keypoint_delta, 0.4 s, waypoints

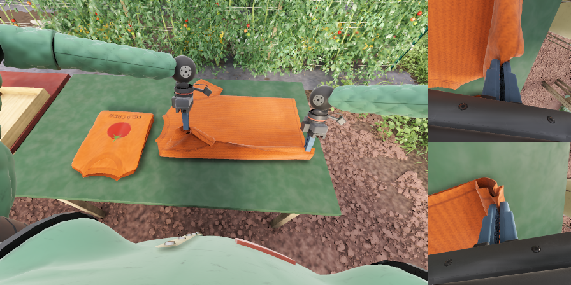R 383 663 413, -3 89 -45, -5 -45 -89, 4. L -110 582 464, -2 89 -45, -5 -45 -89, 3. Base. Head 8 56. Camera 741, 0 83 55, 100 0 0

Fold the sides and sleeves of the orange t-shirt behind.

R500511530501486474501487484 L503520568499488483499488473 B500500500
